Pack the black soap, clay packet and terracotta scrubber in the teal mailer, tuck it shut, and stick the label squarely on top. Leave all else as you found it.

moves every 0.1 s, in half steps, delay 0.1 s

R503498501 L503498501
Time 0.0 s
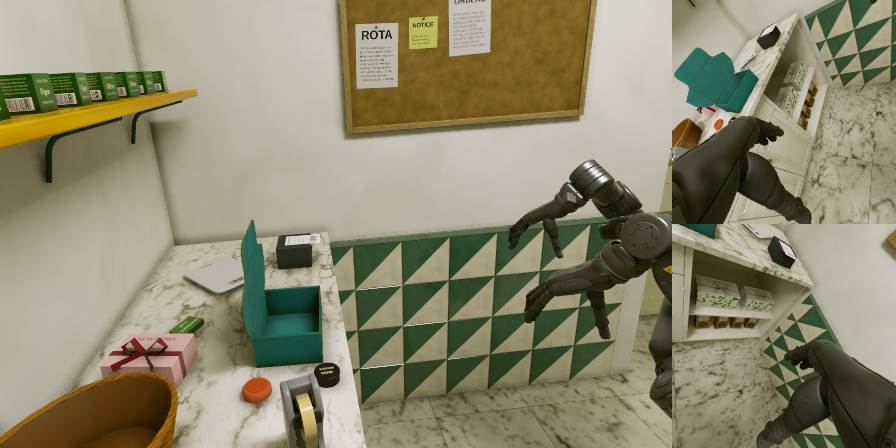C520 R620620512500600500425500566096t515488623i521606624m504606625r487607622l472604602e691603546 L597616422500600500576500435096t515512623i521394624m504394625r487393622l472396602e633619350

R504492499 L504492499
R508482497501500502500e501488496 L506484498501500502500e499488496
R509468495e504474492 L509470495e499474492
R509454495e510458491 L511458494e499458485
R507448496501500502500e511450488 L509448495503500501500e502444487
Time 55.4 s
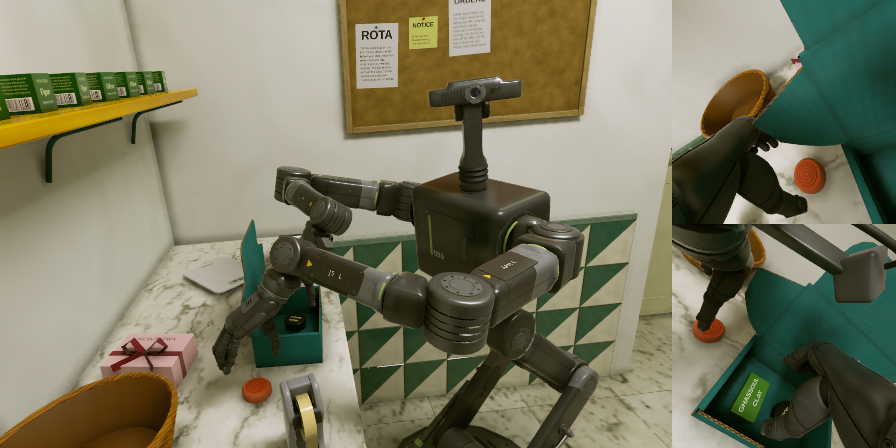C520 R465621468499600500400499492081t515500625i520596627m504595625r487596622l473595607e465573545 L449629427500600500596500529079t515501624i521407626m503406626r487406622l473407608e538588391

R521390558497464509500i501505498e523462589
R519392559497462509500i501503498e528468592
R509396560497462509500i501503498
R496398564496460508500i500503498
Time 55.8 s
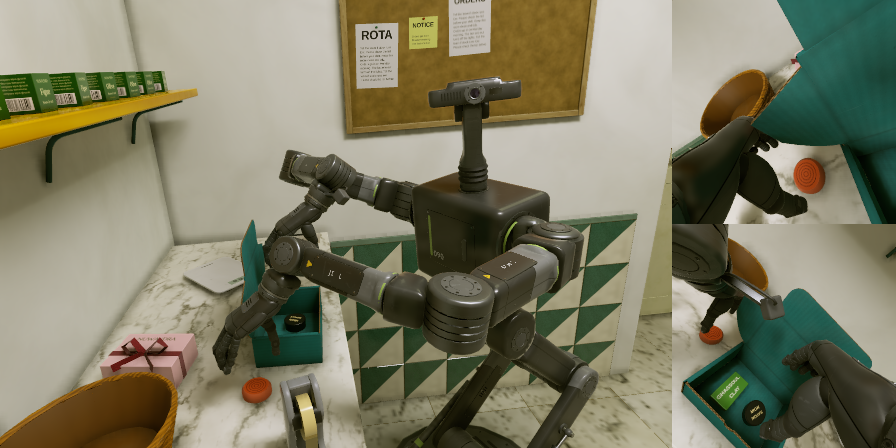C520 R468601478493600497405493469084t515498624i521596627m504596625r487596622l473595607e469566561 L449629428500600500596500529079t515501624i521407626m503406626r487406622l473407608e538588391

R479404570496460508500i500504498
R465412573497462509500i500505498
R461422568497466509500
R466436557498472507500
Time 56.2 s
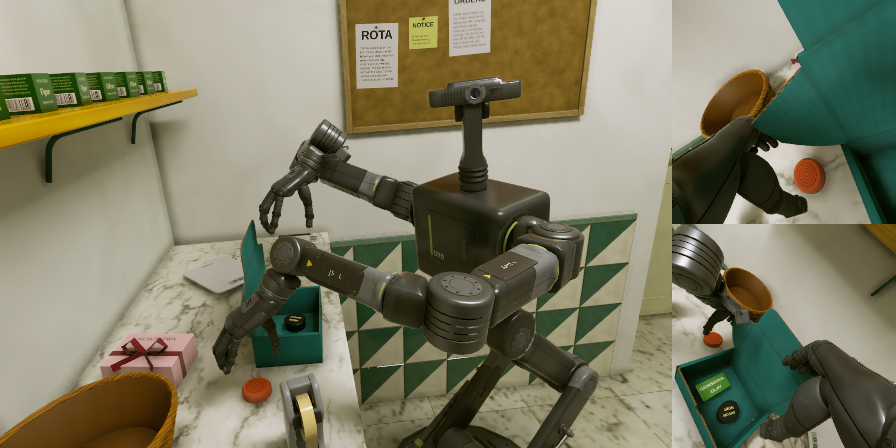C520 R465583491489599492417487446083t515498624i521595627m504596625r487596622l473596607e475568579 L449629428500600500596500529079t515501624i521407626m503406626r487406622l473407608e538588391

R477456539499480504500i500504498
R489478518i500504498
R499492503501496502500i500504498
Ri500504498
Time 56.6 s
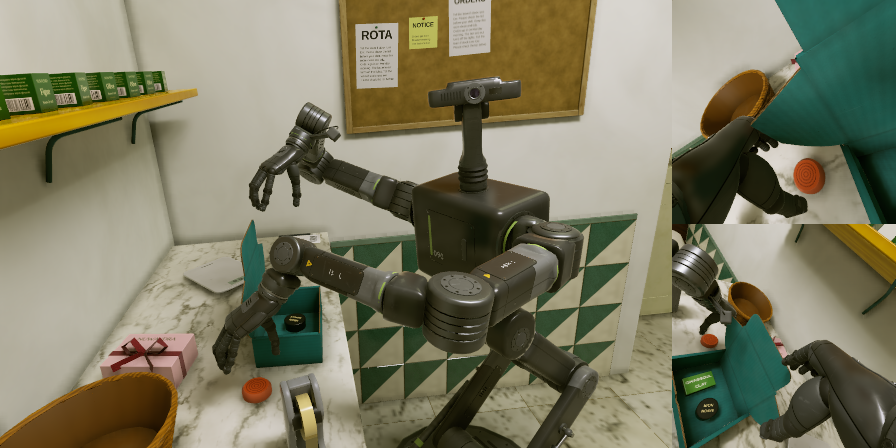C520 R460574499487599489426483435083t515498624i521596627m504596625r487596622l473596607e479571587 L448629428500600500596500529079t515501624i521407626m503406626r487406622l473407608e538588391

Ri500504498
Ri500504498
Ri501504498
Ri501505498
R504498499i501505498 L503496501
hold
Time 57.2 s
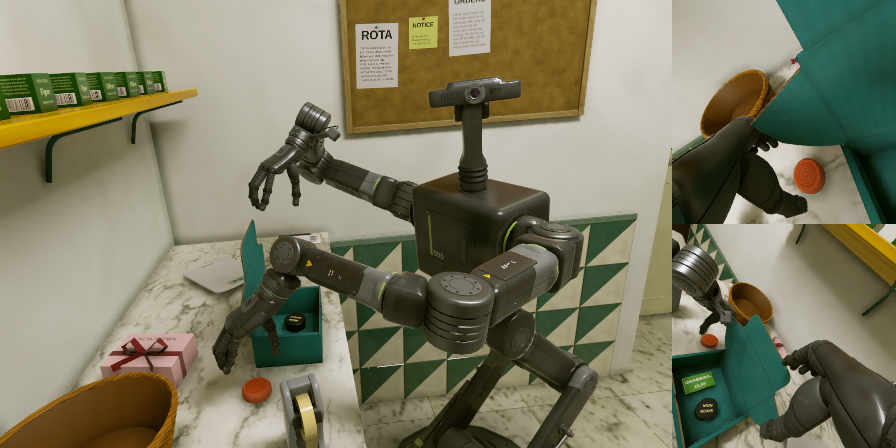C520 R459574499487599489426483435083t515498624i521596627m504596625r487596622l473596606e479571587 L449629428500600500596500529079t515501624i521407626m503406626r487406622l473407608e538588391

Ri500504498
Ri500504498 L504498499
Ri500504498
Ri500504498 L504502499
Ri500504498 L502528499
Ri500504498 L502556499e500526500
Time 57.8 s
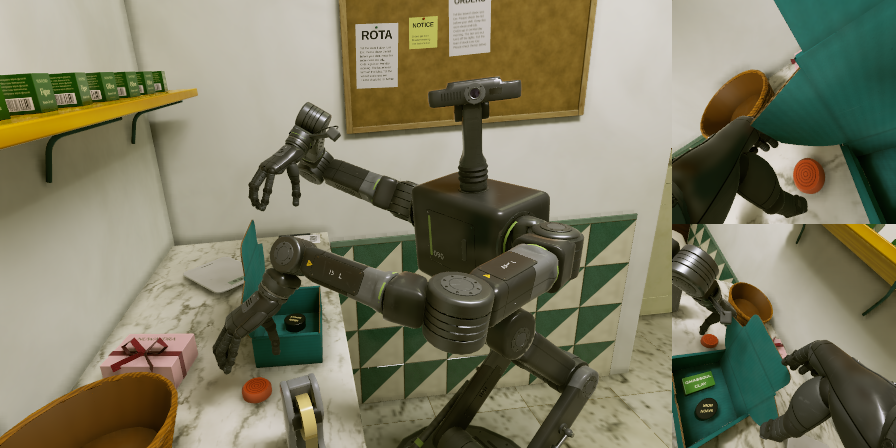C520 R460574499487599489426483435083t515498624i521596627m504596625r487596622l473596606e479571587 L449629428500600500596500529079t515501624i521407626m503406626r487406622l473407608e538588391

Ri500504498 L502578499e500536500
Ri500504498 L502576499e502536499
Ri500504498 L504564499
Ri500505498 L504546499
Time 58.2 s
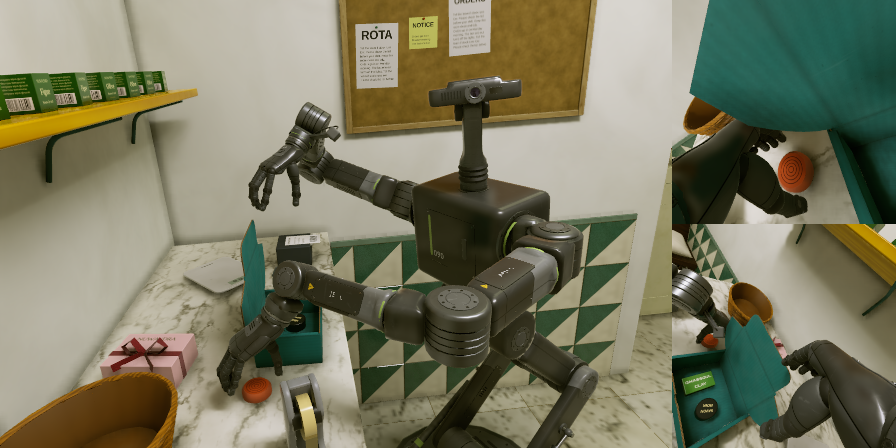C520 R460574499487599489426483435083t515498624i521595627m504596625r487596622l473596606e479571587 L449643428501600500596499529079t515501624i521407626m503406626r487406622l473407608e538594391

L504524499
hold
Ri501504498 L502498499
Ri501504498
Ri500504498
Ri500504498 Lt500495500i500503500m501505500r500505500l499506501
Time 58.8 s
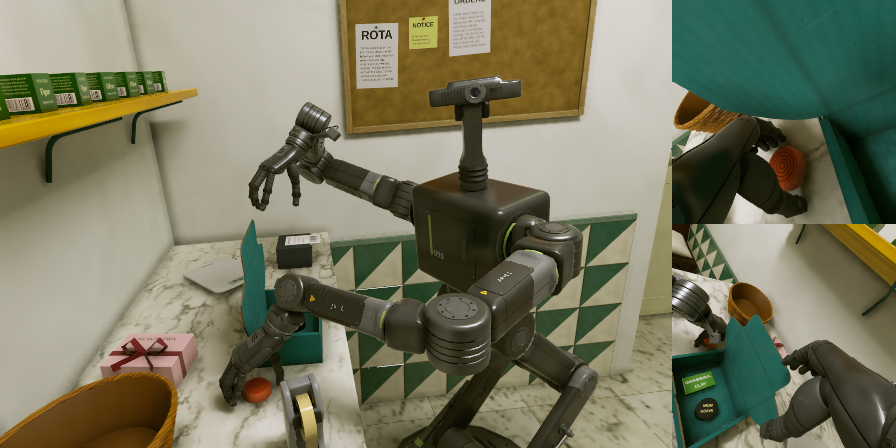C520 R460574499487599489426483435083t515498624i521596627m504596625r487596622l473596606e479571587 L449648428500600500596500529079t515501624i521407626m503406626r487406622l473407608e539597391

R504498499i500504498
Ri500504498 Lt500495500r500505500l499506501
Ri500504498 Lt500495500i500503500m500505500r500505500l499500499
Ri500504498 Lt500495500m500505500r500505500l499498499
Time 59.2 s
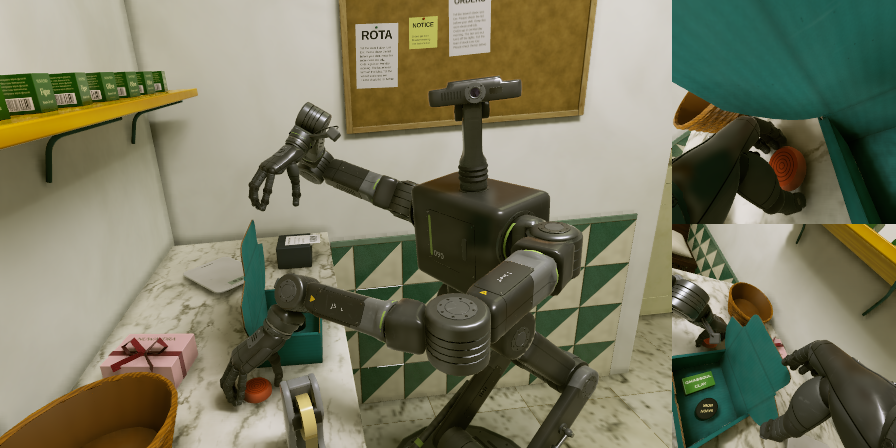C520 R460574499487599489426483435083t515498624i521595627m504596625r487596622l473596606e479571587 L449648428500600500596500529071t515496624i521409626m504411626r488411622l473417611e539597391

Ri501504498 Lt500495500i500503500m500505500r500505500l499497498
Ri501505498 Lt500496500i500503500m500505500r500505500l499497498
Lt500496500m500505500r500505500l499497498
Ri500505498 Lt500496500i500503500m500505500r500505500l499492498
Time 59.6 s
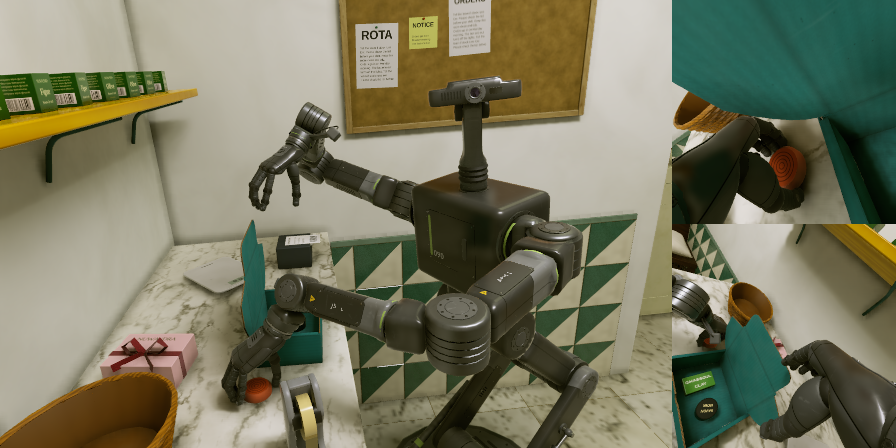C520 R460574499487599489426483435083t515498624i521596627m504596625r487596622l473596606e479571587 L449648428500600500596500529060t515490624i521413626m504417626r488417622l473418611e539597391

Ri500504498 Lt500496500i500503500m500506500r500505500
Ri500504498 Lt500501500i500503500m500500499r500505500
Ri500504498 Li500503499r500505500
Ri500504498 Li500504499r500505500
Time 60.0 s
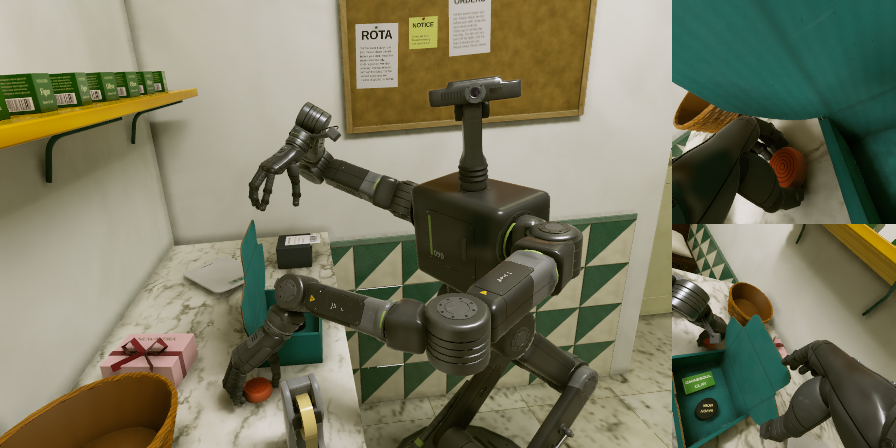C520 R460574499487599489426483435083t515498624i521596627m504596625r487596622l473596606e479571587 L449648428500600500596500529057t515490624i521416626m504419626r488423622l472410609e539597391

Ri500504498 Li500504500r500505500
Ri500504498 Li500505500r500505500
Ri500504498 Li500505500r500505500
Ri500504498 Lt500499500i501500500r500502500
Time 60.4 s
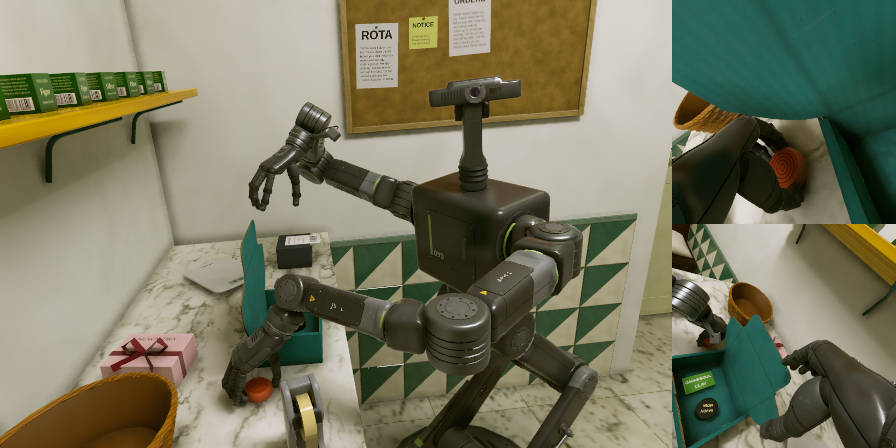C520 R460574499487599489426483435083t515498624i521595627m504596625r487596622l473596606e479571587 L449648428500600500596500529056t515491624i521421625m504419625r488429622l472410609e539597391

Ri500504498 Lt500492500i500501500m500501500r500495500
Ri501505498 Lt501486499i500503500m500503500r500494500
Lt501484499i500507500m500504500r500496500
L502488499i500509499
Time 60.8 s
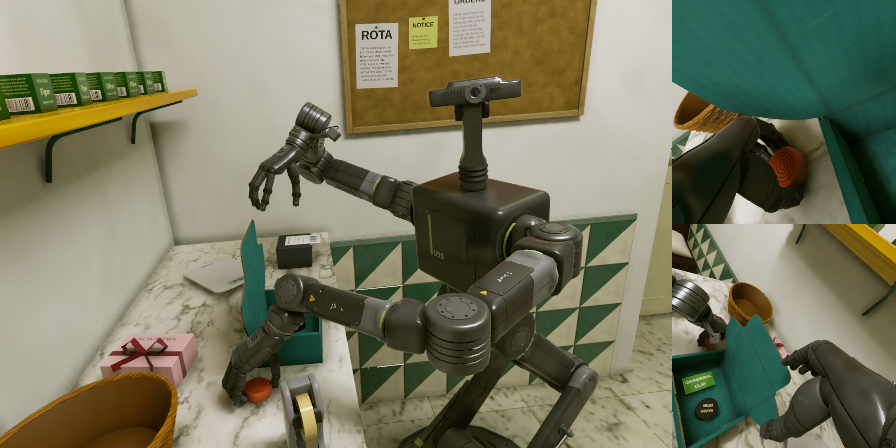C520 R460574499487599489426483435083t515498624i521595627m504596625r487596622l473596606e479571587 L449647428500600500596500529054t515488624i521420625m504419625r487425622l472410609e539597391

Ri500504498 L502474499t501486498i500512498m500506499r500502499
Ri500504498 L506450498
Ri500504498 L514428498500502500500
Ri500504498 L539420491500508500500i499510499r500501500e525458473
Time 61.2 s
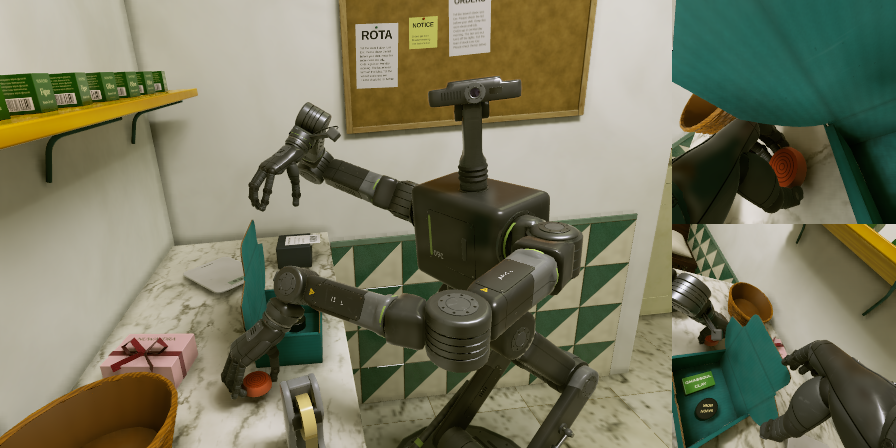C520 R460574499487599489426483435083t515498624i521596627m504596625r487596622l473596606e479571587 L449642428500600500596500529052t515488624i521422625m504420625r488426621l472410609e539596391

Ri500504498 L572430483500516500500e553464449
Ri500504498 L601448473500524500500e577476433
Ri500504498 L613454473500528500500e589486431
Ri500504498 L606458495500532500500e581486444
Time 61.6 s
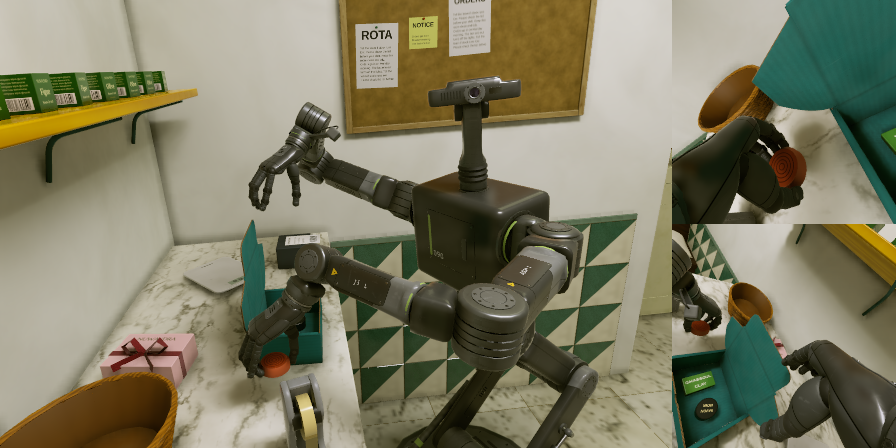C520 R460574499487599489426483435083t515498624i521595627m504596625r487596622l473596606e479571587 L462630425500600499598500519052t515488624i521422625m504420625r488427621l472410609e547589382

Ri500504498 L587460528502536499500
Ri500505498 L552470567501538497500
L512482595501536497500
L481492614499532498500
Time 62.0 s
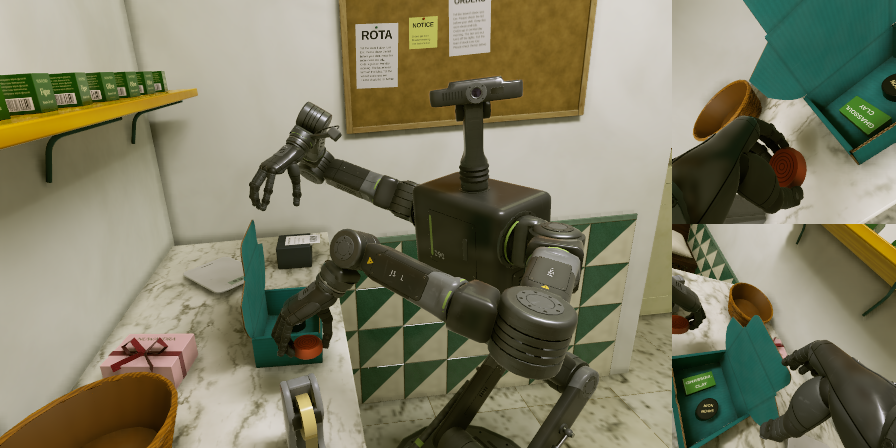C520 R460573499487599489426483435083t515498624i521595627m504596625r487596622l473596606e479571587 L476624431500600500600500496052t515488624i521422625m504420625r488427621l472410609e558587375

Ri501504498 L465496619500528500500e422494557
Ri501504498 L462498616500526500500e424492563
Ri501504498 L464498615500526500500e429494566
Ri500504498 L467496604501524502500e434498568
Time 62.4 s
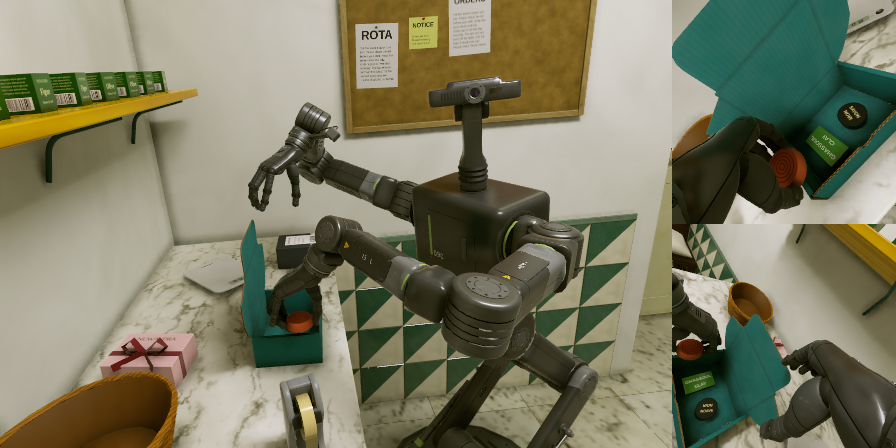C520 R459574499487599489426483435083t515498624i521596627m504596625r487596622l473596606e479571587 L470623453501600499597499478052t515488624i521422625m504420625r488427621l472410609e545586385

Ri500504498 L472498587503520501500e449500557
Ri500504498 L481496559503514501500e467500540
Ri500504498
Ri500504498 L500496506
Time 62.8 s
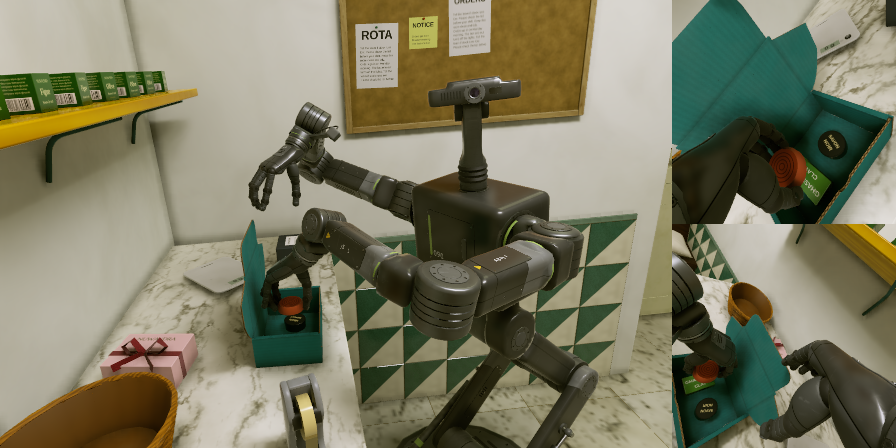C520 R459574499487599489426483435083t515498624i521595627m504596625r487596622l473596606e479571587 L464623468501600500594499466052t515488624i521422625m504420625r488427621l472410609e535585396

Ri500504498
Ri500505498 L504498499
Ri500505498 L504502499
L503518491
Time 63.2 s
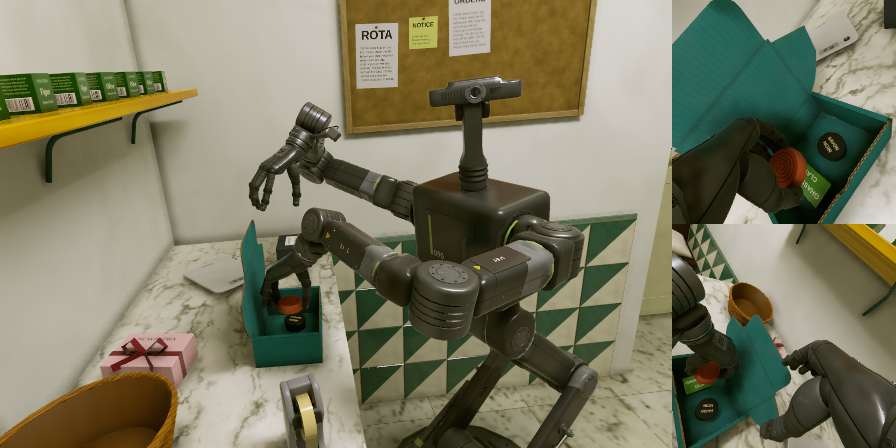C520 R460574499487599489426483435083t515498624i521595627m504596625r487596622l473596606e479571587 L464623468500600500594500466052t515488624i521422625m504420625r488427621l472410609e534586396

L504538482
L504556482
L504564488
L503562497t500485499r500501500
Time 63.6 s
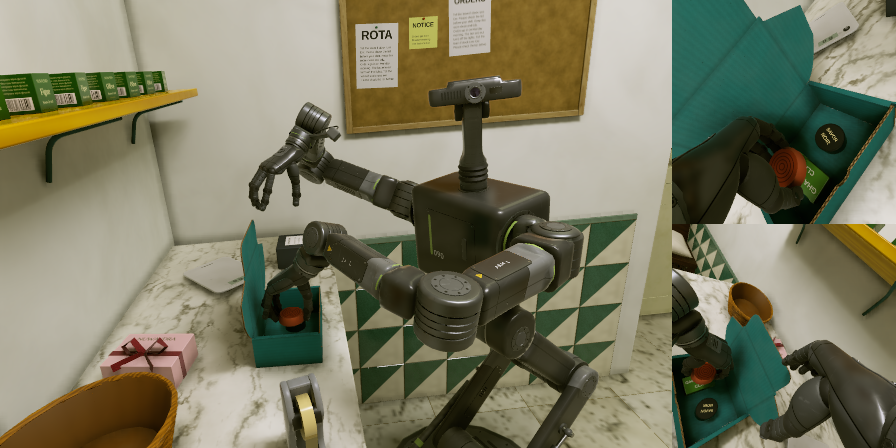C520 R460574499487599489426483435084t515498624i521596627m504596625r487596622l473596606e479571587 L465631465500600500594500466052t515488624i521422625m504420625r488427621l472410609e535589394

L502554499
L502540499
L502528499
L504514499
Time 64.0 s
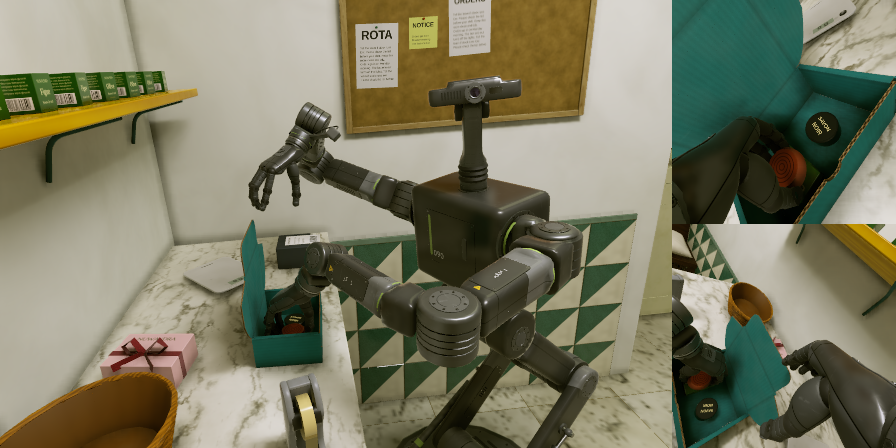C520 R460574499487599489426483435084t515498624i521596627m504596625r487596622l473596606e479571587 L465641465500600500594500466053t515489624i521422625m504420625r487427621l472410609e536596394

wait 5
L501500497
hold
hold
hold
R513498481 L504498499t501492500i500505500m500502500
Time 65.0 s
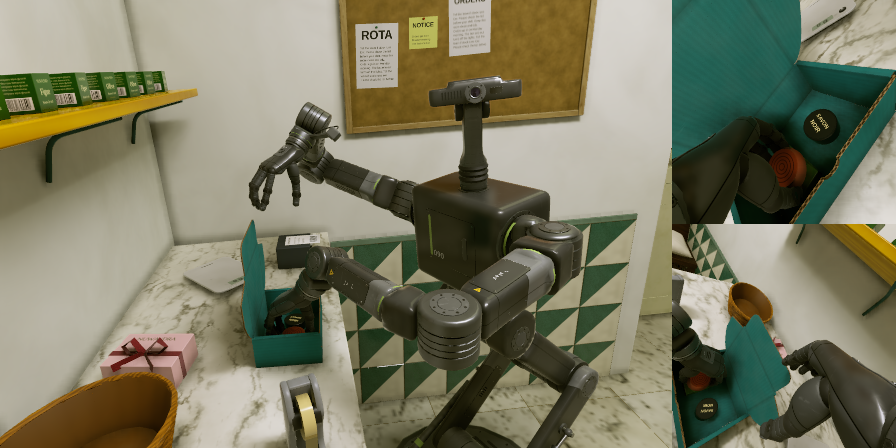C520 R460574499487599489426483435084t515498624i521596627m504596625r487596622l473596606e479571587 L465643465500600500594500466052t514489624i521422625m504420625r487427621l472410609e536597394

R525498460 L504494499t500501500i500501500m500501500
R538498437e482468453 L504488499i500499500m500499500r500499500l500499500
R546498424 L502480499t500501500i500498500m500498500r500498500l500498499
R551498418 L502464499t500501500i500497500m500497500r500497500l500497499
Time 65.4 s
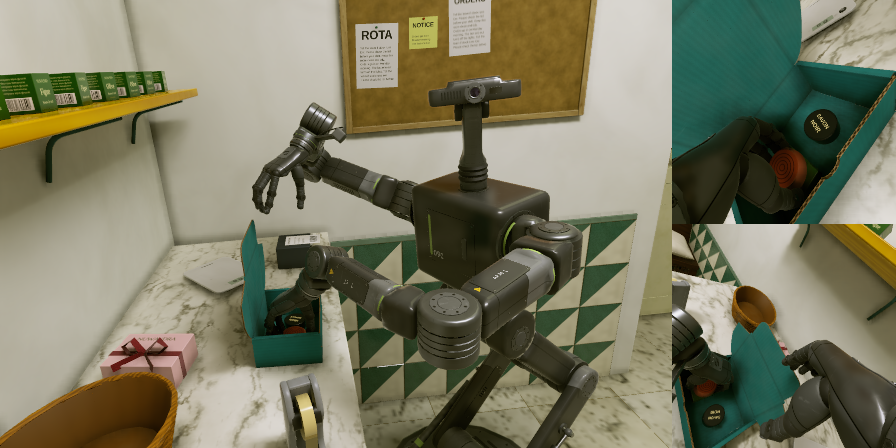C520 R464574491487599489426483435084t515498624i521596627m504596625r487596622l473596606e476568582 L465642465500600500594500466056t514491624i521421626m504420625r487427621l472410609e536597394

R550498420 L503448501t500502500i500497500m500497500r500496500l500496499e496464501
R539498434 L503424501t500507500i500491500m500492500r500487500l500493497
R530498450 L508408504t500505500r500486500
R518496473 L531408517l500496498
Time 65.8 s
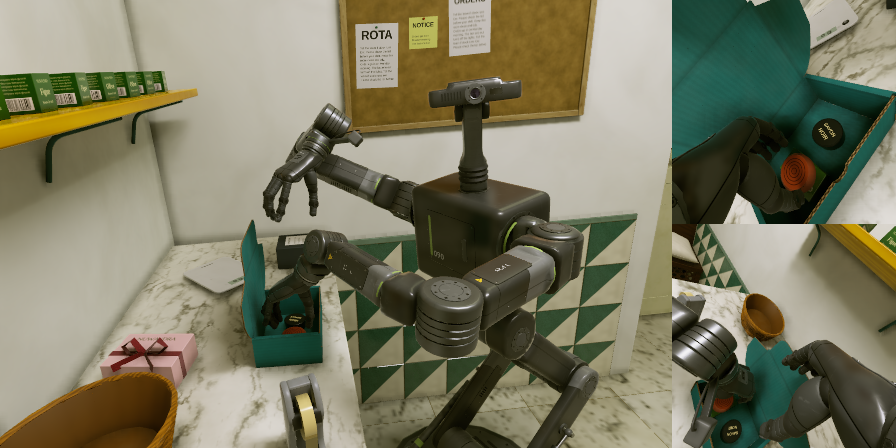C520 R472574477487599489426483435084t515498624i521596627m504596625r487596622l473596606e473561569 L465632465500600500594500466066t514495625i521414626m504414625r487418621l473407608e536591394

L559424531r500495500l499498499
R504496499 L579442541l499500500
L581450543t501500500l499500500
L573460537l500501500e502466506
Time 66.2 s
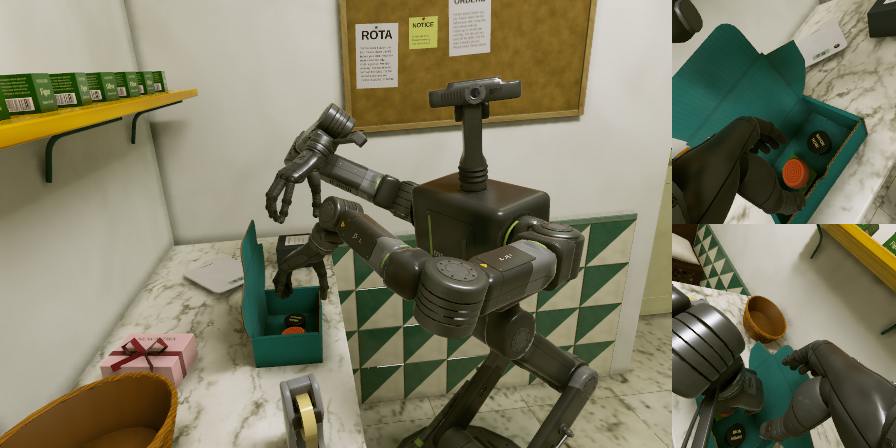C520 R473574475487599489426483435084t515498624i521596627m504596625r487596622l473596606e472560565 L475618471500600500594500466071t514496624i521411626m504411625r487410621l473408608e536583394

L556472528e502470506
L535482516
Ll499497499
hold
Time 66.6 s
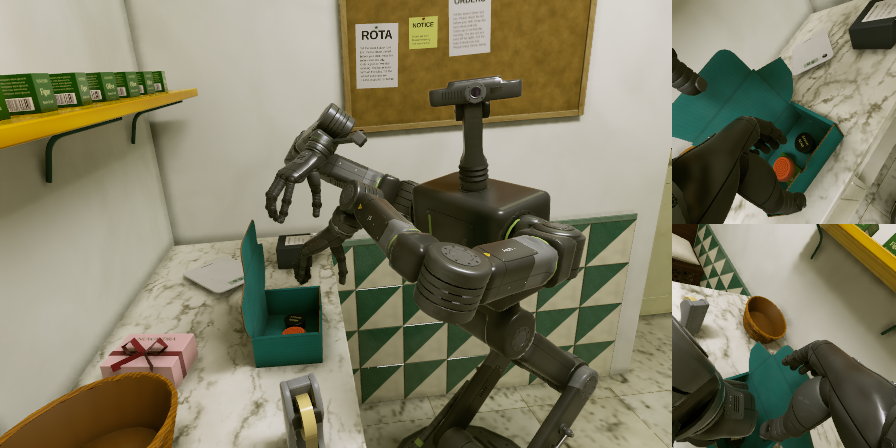C520 R473574475487599489426483435084t515498624i521596627m504596625r487596622l473596606e472559565 L484613476500600500594500466071t515496624i521411626m504411625r487410621l474412610e537578395

L502498499
hold
B499501497
B495504487
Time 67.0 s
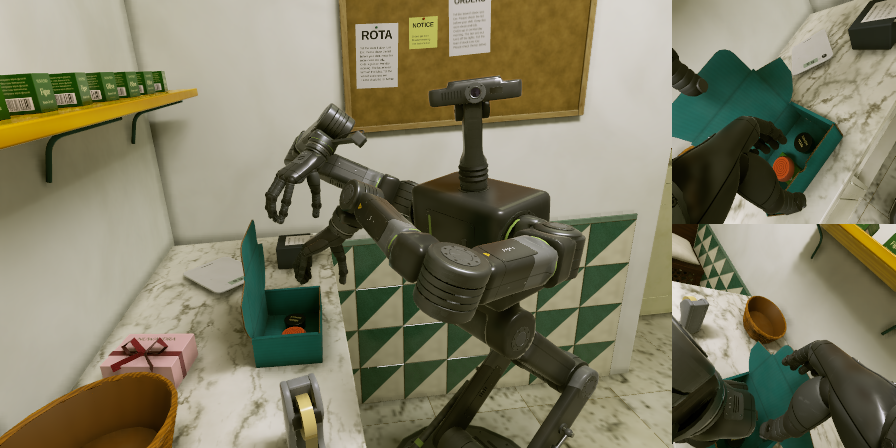C520 R473574475487599489426483435084t515498624i521596627m504596625r487596622l473596606e472560565 L484613476500600500594500466071t515496624i521411626m504411625r487410621l473411609e537578395

B489508473
B483513458
B478517445
B474521434
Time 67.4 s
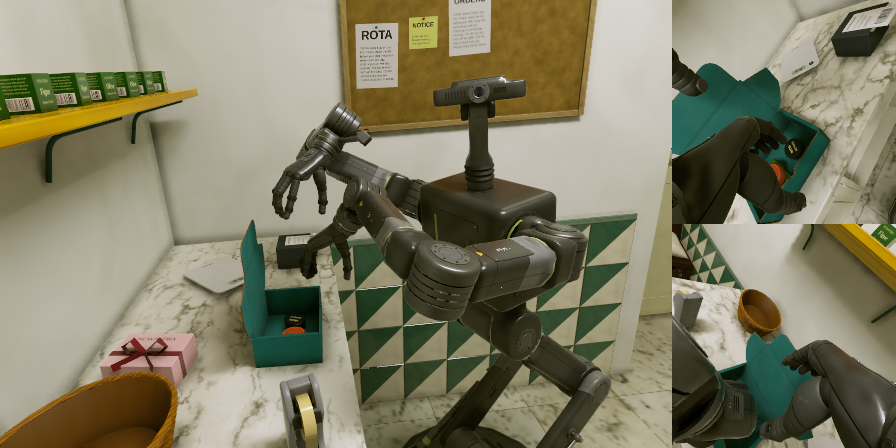C520 R477574483486599490421483442084t515498624i521596627m504596625r487596622l473596606e482559571 L488613484500600500591500458071t515496624i521411626m504411625r487410621l473411609e535577397

B472523427
B470525422
B470525421
B470525424
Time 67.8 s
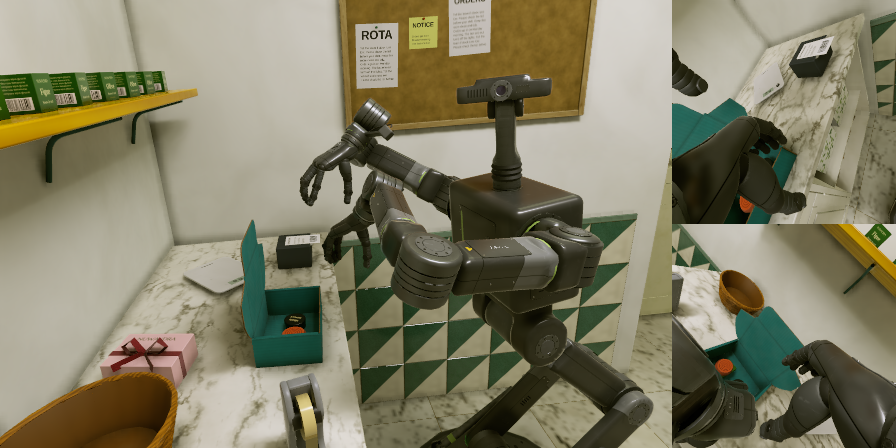C520 R491574502484599493410483459084t515498624i521596627m504596625r487596622l473596606e512559586 L502613500500600500580500440071t515496624i521411626m504411625r487410621l473411609e529577405

B472523427
B475521434
B479517445
B483513457
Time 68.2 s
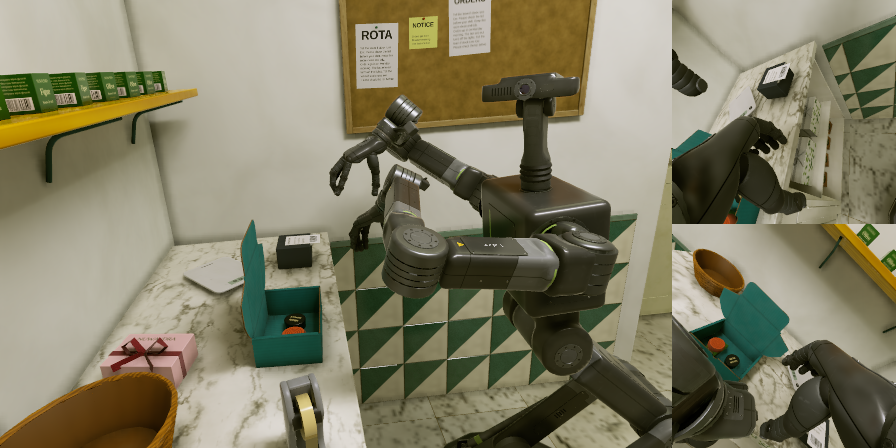C520 R508573516483599497404483478084t515498624i521596627m504596625r487596622l473596606e546559595 L519613512500600500566500425071t515496624i521411626m504411625r487410621l473411609e525578414

B488509471
B495504486
hold
hold
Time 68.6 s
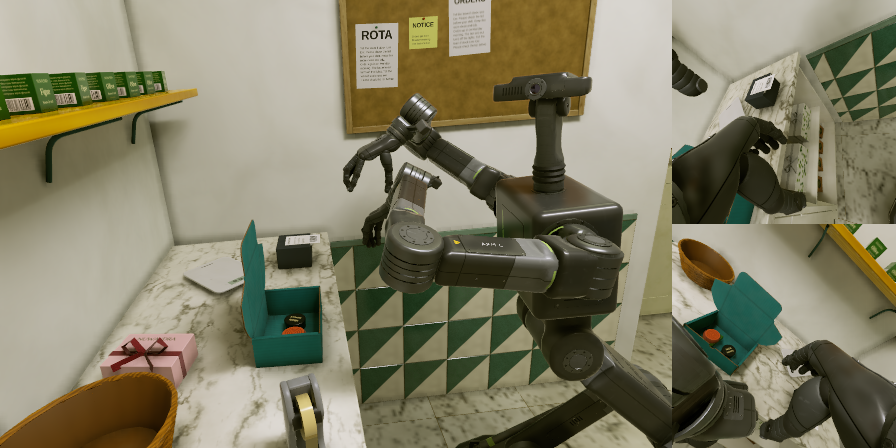C520 R515573520483599498403483485084t515498624i521596627m504596625r487596622l473596606e562560597 L525613515500600500561500421071t515496624i521411626m504411625r487410621l473411609e525578419

hold
hold
hold
hold
